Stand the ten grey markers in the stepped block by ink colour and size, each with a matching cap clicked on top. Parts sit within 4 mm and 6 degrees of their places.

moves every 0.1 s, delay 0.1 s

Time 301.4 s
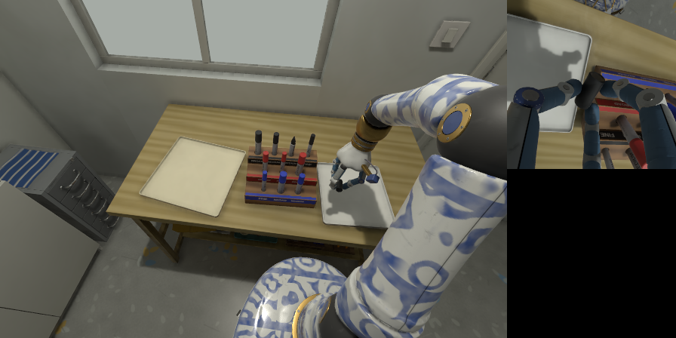C552 R566641348481597485410489542024t500479647i516510646m482511646e562540290

R490456516489515510500
R490462516489515511500
R490473516489514511500
R490485517489514511500
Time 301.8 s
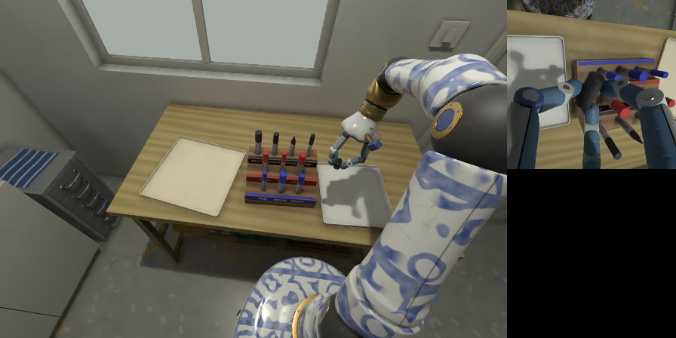C552 R561624355464591477423485562024t500479647i516510646m482511646e565544295

R490494517489514511500
R490499517489515511500
R490502516489514511500
R490502516490514512500
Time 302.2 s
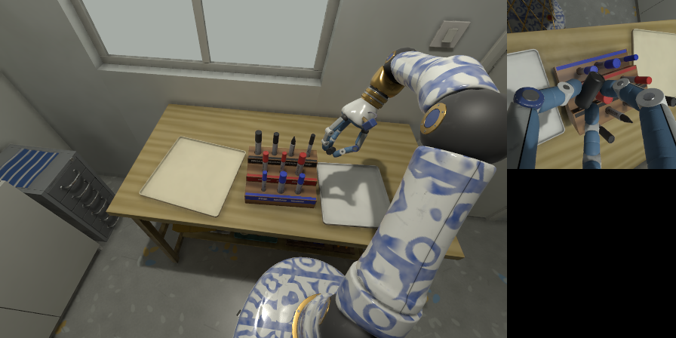C552 R557621362446580473439486578024t500479647i516510646m482511646e570552304

R490502516490514512500
R490501515490514512500
R490501515491513512500
R489501515491513513500
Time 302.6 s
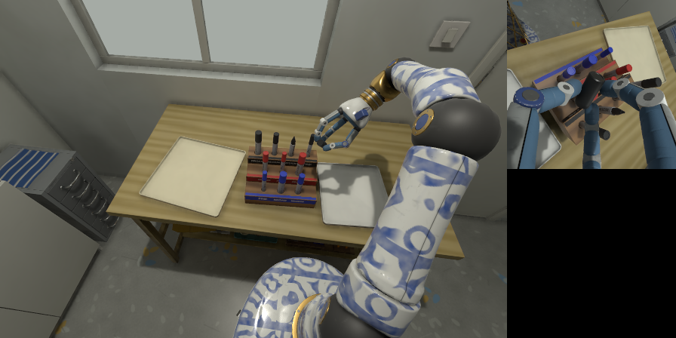C552 R552621368429566474458490590024t500479647i516510646m482511646e574560310

R489501515491513514500
R490501515492513514500
R490501515492513514500
R490502514493512514500
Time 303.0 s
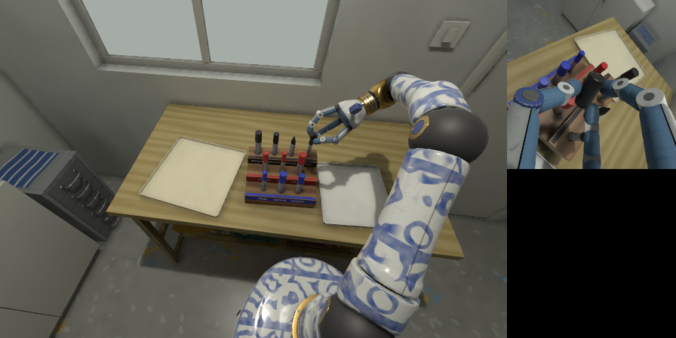C552 R546621376412545483479496598024t500479647i516510646m482511646e578566313

R490502514493512515500
R490501514494512515500
R489503515495512516500
R489507515496512516500
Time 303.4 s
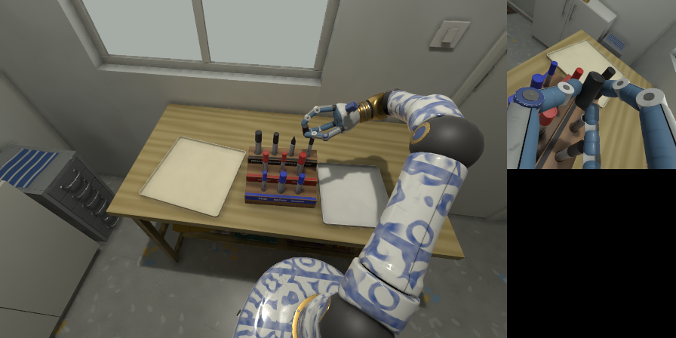C552 R542621382403524496496502600024t500479647i516510646m482511646e582572315

R491514513497511517500
R493519510498510516500
R495517506499507511500
R497512503500505507500
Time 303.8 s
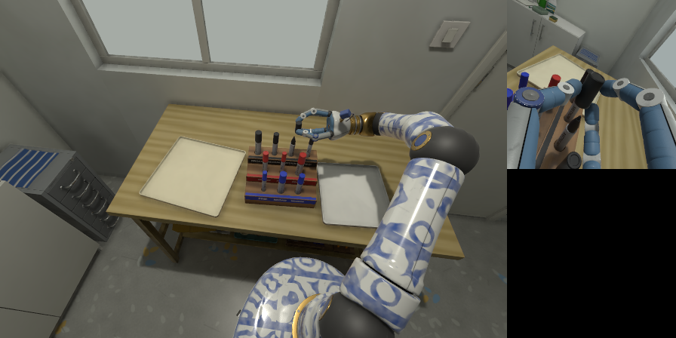C552 R538627387400503508508506599024t500479647i516510646m482511646e587580316

R499505501
hold
hold
hold
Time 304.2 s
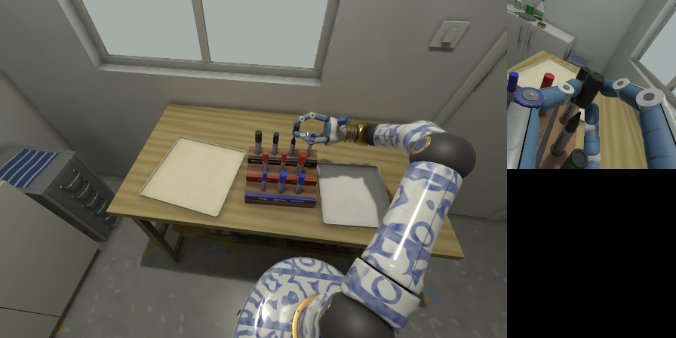C552 R538629387401501510510506599024t500479647i516510646m482511646e588581316

R500504501
R501509502
R501512503
R501513502
R500513500
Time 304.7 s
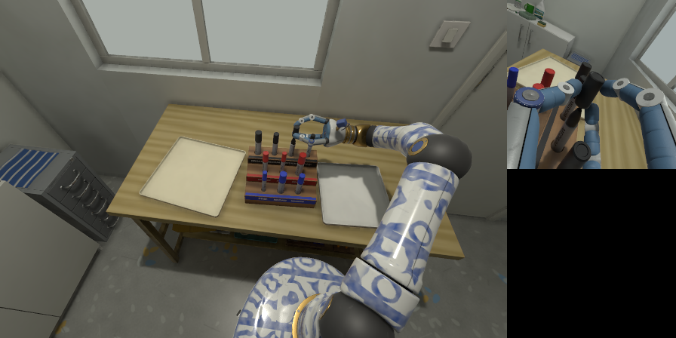C552 R538633388401501510510506599024t500479647i516510646m482511646e588585318

R500513499
R500511500
R500509500
R500505500
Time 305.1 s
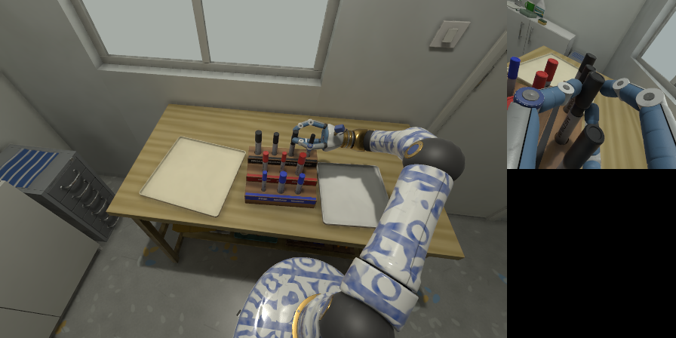C552 R538637388401501510510506599024t500479647i516510646m482511646e588588319

hold
hold
Rt500505498i499497500m502496499
Rt500502500i500499500m501499500
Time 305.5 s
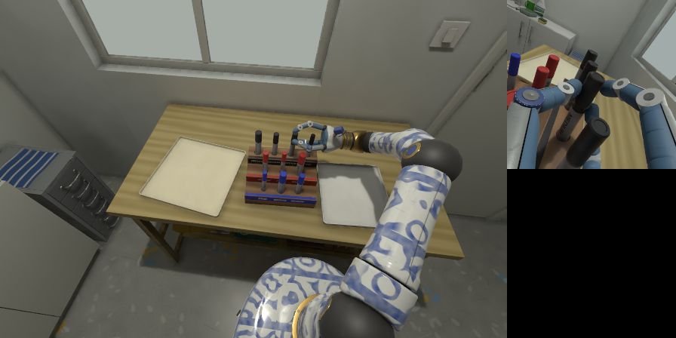C552 R538638388401501510510506599024t500479647i516510646m482511646e589588319

Rt500499500i501500500m499500500
Rt500499500i501501500m499501500
Rt500498500i502501500m498501500
Rt500498500i503501500m498501500
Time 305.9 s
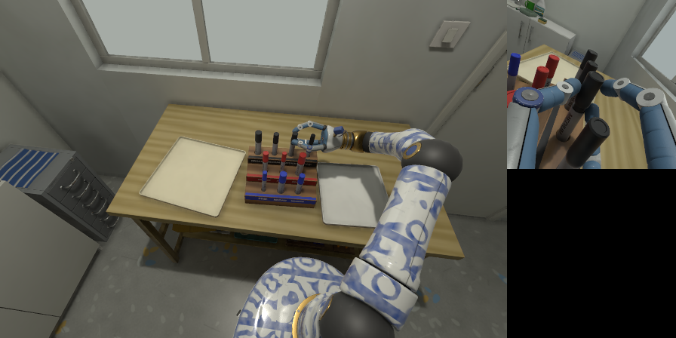C552 R538638388401501510510506599027t500477648i517511647m481512647e589588319

Rt500494500i506503500m495502500
Rt500495499i506503500
hold
hold
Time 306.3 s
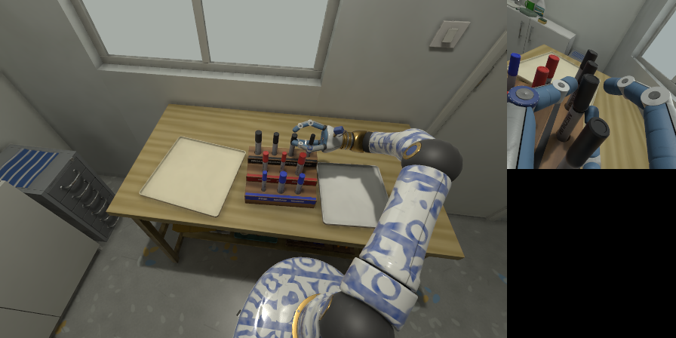C552 R538638388401501510510506599038t500472647i523513647m477514647e589588319

hold
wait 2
R500499500
hold
R500499501
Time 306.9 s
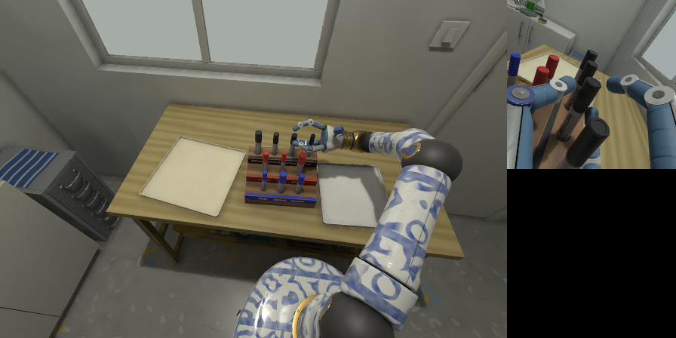C552 R538638388401501510510506599040t500472647i524514647m476514647e589588319

hold
hold
hold
R505499500
R510498501
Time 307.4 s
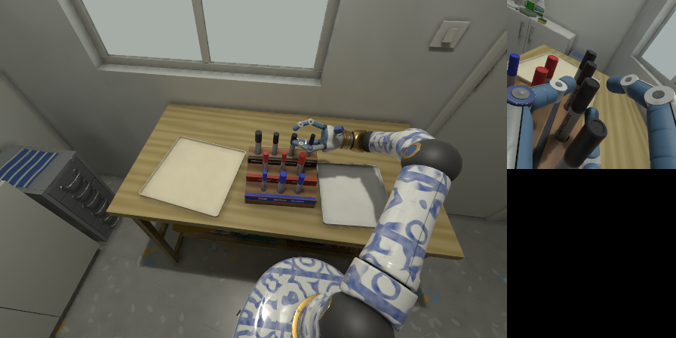C552 R539638388401501510510506599040t500472647i524514647m476514647e589588319

R516495502
R519491503
R514483502500500498500
R506475501500499495500
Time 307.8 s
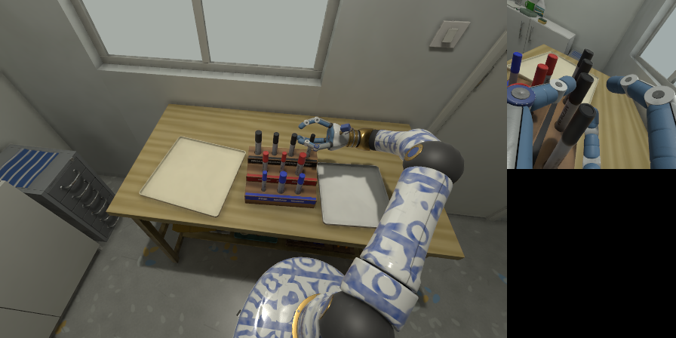C552 R545634389401502510510506599040t500472647i524514647m476514647e590588318

R499469501501497489500
R496469502502496485500
R495477503503496483500
R495485502503496482500
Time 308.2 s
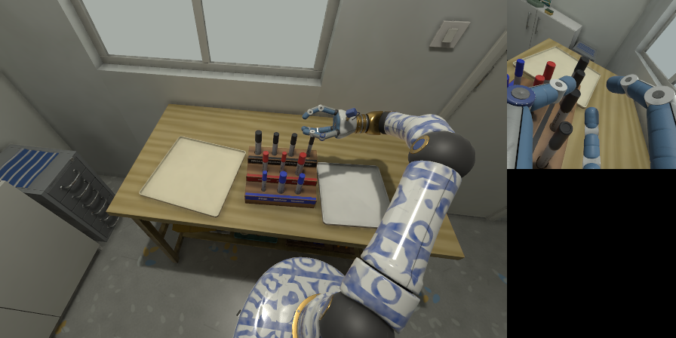C552 R545624390402517507507503600040t500472647i524514647m476514647e585576316

R494493502502496481500
R494496503502496481500
R494498503502496481500
R494498502503496481500
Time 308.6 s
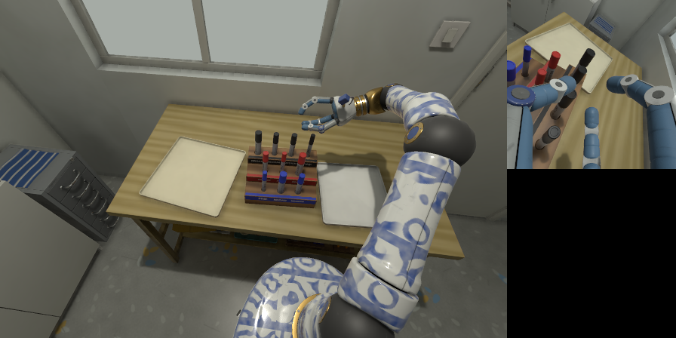C552 R543622391410543502501498600040t500472647i524514647m476514647e577569316

R493498502503496480500
R493498502502495481500
R493499502502495481500
R494499502503496481500
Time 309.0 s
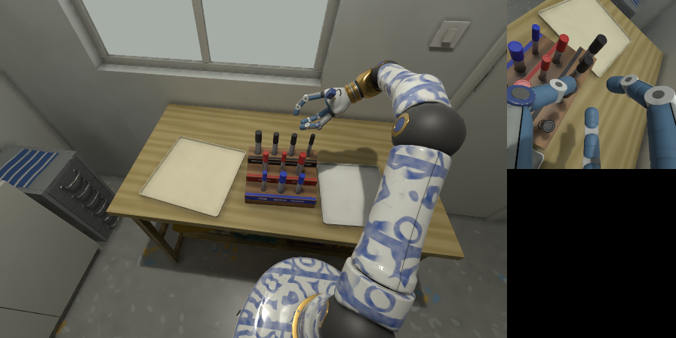C552 R541622392424566498494496600040t500472647i524514647m476514647e568563316

R493498502503496481500
R493499502502496481500
R493499502502496480500
R493499502502496480500
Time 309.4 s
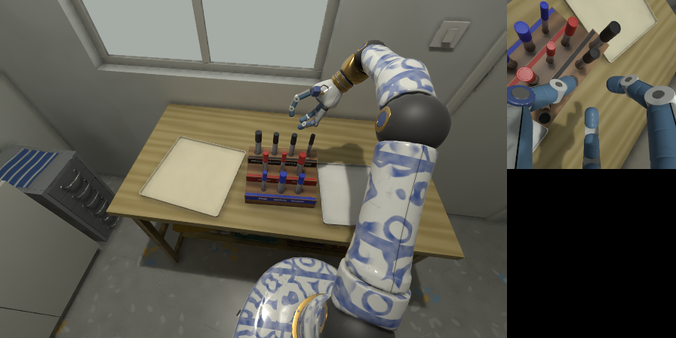C552 R539622393445584497487495599040t500472647i524514647m476514647e558559315

R493498502503496481500
R493499502503496481500
R493499502502496481500
R493500502502496481500
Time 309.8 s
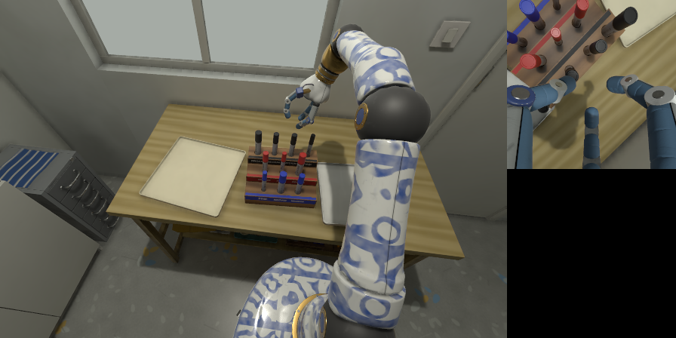C552 R537622394470595498480496598040t500472647i524514647m476514647e549556314

R494503501502496481500
R494504500502496483500
R496504501502497487500
R498504501501498492500
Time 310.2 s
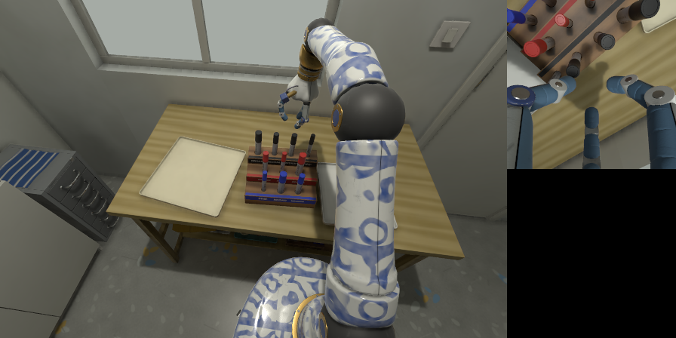C552 R536623394495600499473499596040t500472647i524514647m476514647e540555314

hold
hold
hold
R500506499
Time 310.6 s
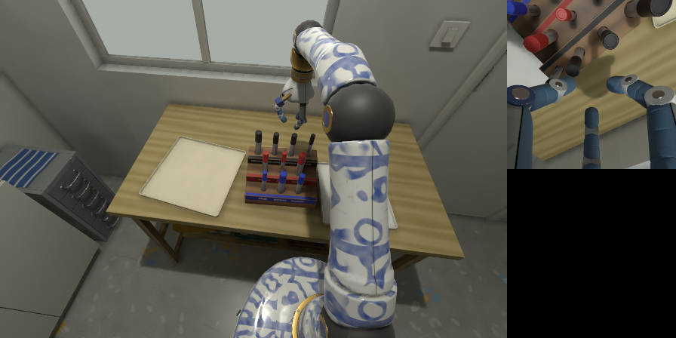C552 R535624394499600500472500596040t500472647i524514647m476514647e539555314

R500512498
R500514498
R500512499
R500511500
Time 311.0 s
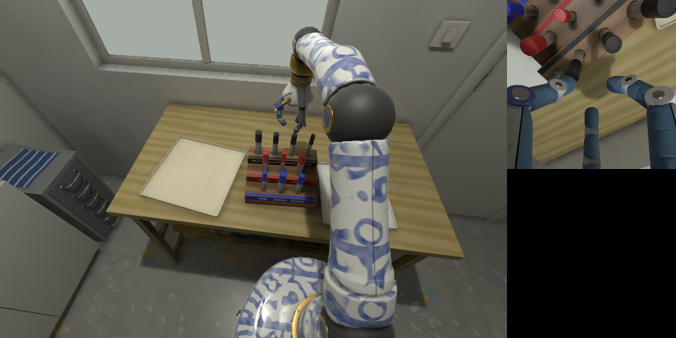C552 R535628394499600500472500596040t500472647i524514647m476514647e539555314

R500510500
hold
R500505500t500499501
hold
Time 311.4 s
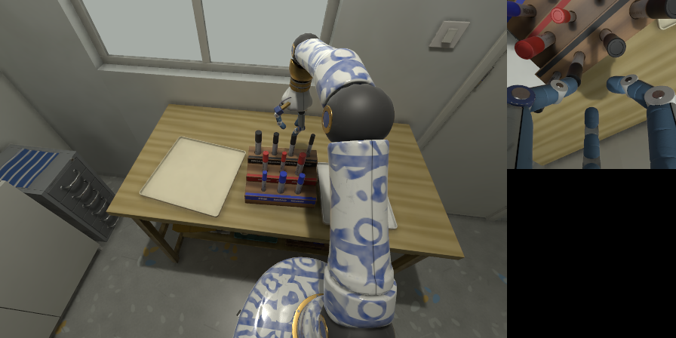C552 R535631394500600500472500596038t500474645i524514647m476514647e539556315

Rt500497502
R500504500501500500500
R500501500t500496502
R500497500t500496502
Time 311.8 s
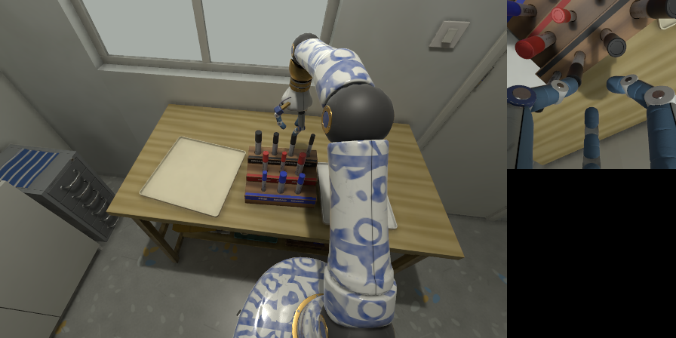C552 R536630394500600500472500596039t500473646i524514647m476514647e539555314

R500491501t500496502
R500484500t500496501i502501500m498501500
R500478496t500493499i507504500m493504500
R500474491t500492499i509505500m491505500
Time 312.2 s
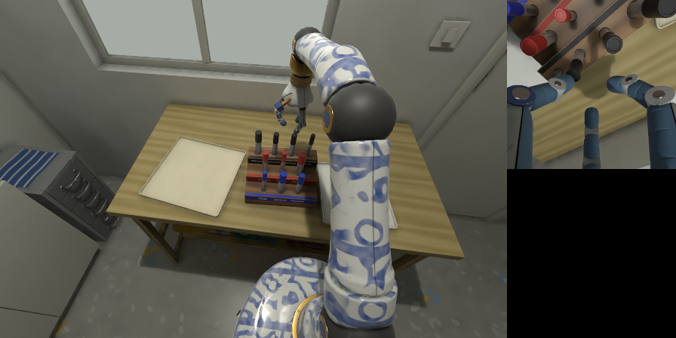C552 R536625393500600500472500596046t500467648i526515647m474515647e539554312

R501469481i507504500
R501465472
R502468464
R502477460
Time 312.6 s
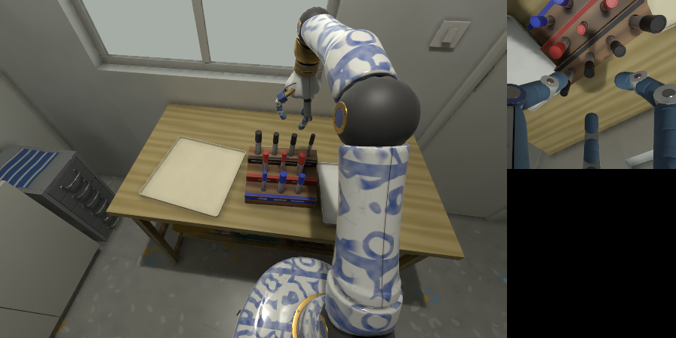C552 R536612383500600501472499596060t500462647i533519647m467519647e540545302

R502488462
R501497468
R501502480
R500503490
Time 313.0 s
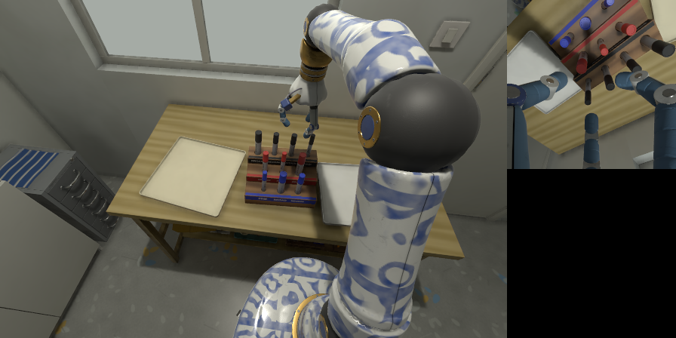C552 R536609370500600501472499596060t500462647i533519647m467519647e541537289

R500502496
hold
hold
hold
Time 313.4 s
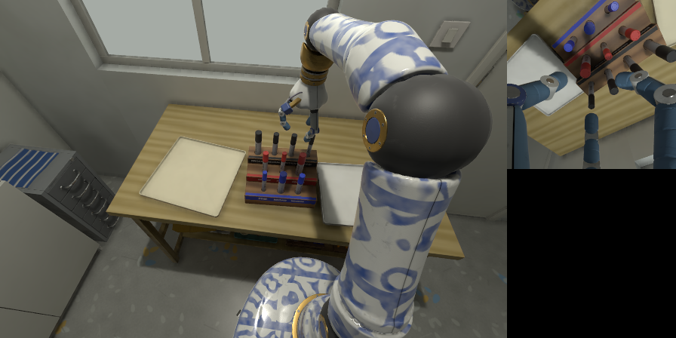C552 R536610369500600500472500596060t500462647i533519647m467519647e541537288

hold
hold
hold
hold
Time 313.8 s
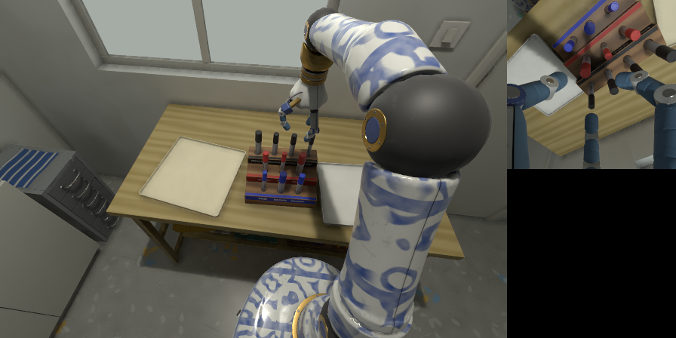C552 R536610369500600500472500596060t500462647i533519647m467519647e540537288

hold
hold
hold
hold
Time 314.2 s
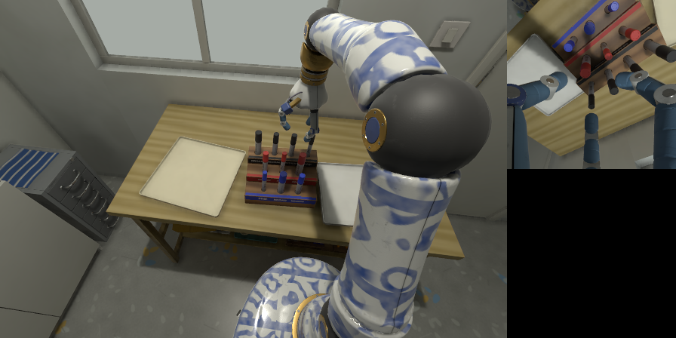C552 R536610369500600500472500596060t500462647i533519647m467519647e541537288

done
